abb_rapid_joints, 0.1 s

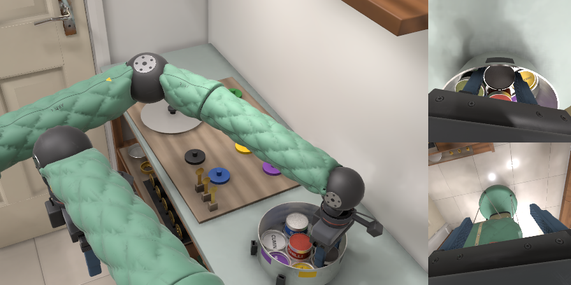R joints 130 45 -87 144 -48 86 -82, 348 -101 261, 0 0 -100, 0 -100 0, 110. L joints 104 4 -108 73 109 -79 -4, 852 -182 39, 0 0 -100, -93 -37 0, 53. Torso joints 467. Base. Camera 283 -725 975, 35 69 -63, 89 -45 1
T_ROB_R: MoveAbsJ [130.5,44.6,-86.6,143.6,-47.7,85.9,-81.8], vmax, fine, tool0;
T_ROB_R: g_MoveTo 110.0;
T_ROB_L: MoveAbsJ [104.4,4.3,-107.9,72.7,108.7,-78.5,-4.0], vmax, fine, tool0;
T_ROB_L: g_MoveTo 52.6;
Set_torso [467.2];
Set_base [0.0,0.0,0.0];

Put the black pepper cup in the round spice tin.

T_ROB_L: MoveAbsJ [104.3,4.3,-107.9,72.6,108.8,-78.6,-4.1], vmax, fine, tool0;
T_ROB_L: g_MoveTo 67.6;
